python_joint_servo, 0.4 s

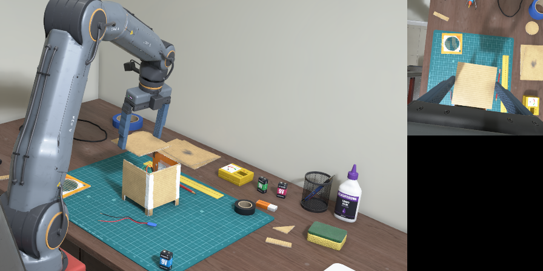R joints -19 18 100 12 58 -73, 611 239 182, 2 19 -98, 100 -6 1, 119. Torso joints 502. Camera -585 -998 937, 71 59 -39, 67 -74 8
arm.servo_j([-0.339, 0.311, 1.743, 0.211, 1.016, -1.280])
arm.gripper.move(0.119)
torso.move(0.502)

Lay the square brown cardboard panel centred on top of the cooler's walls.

arm.servo_j([-0.257, 0.283, 1.822, 0.215, 0.977, -1.368])
arm.gripper.move(0.115)
